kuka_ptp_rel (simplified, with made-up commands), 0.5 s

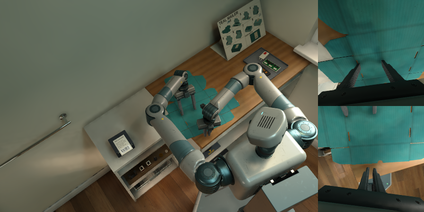R joints 84 10 -97 122 -99 86 -55, 398 39 28, -1 0 -100, -21 -98 0, 13. L joints 83 14 -95 68 -73 96 -126, 606 61 20, -42 0 -91, 0 -100 0, 80. Torso joints 687. Base. Camera -187 477 1455, 53 -15 -84, -39 -92 -9

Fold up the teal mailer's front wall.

R: PTP_REL {A1 -0.88, A2 0.54, A3 -0.88, A4 -1.90, A5 -1.66, A6 -0.90, A7 -2.17}
L: PTP_REL {A1 -1.26, A2 -0.76, A3 -0.36, A4 -2.00, A5 -0.77, A6 -0.59, A7 -1.36}
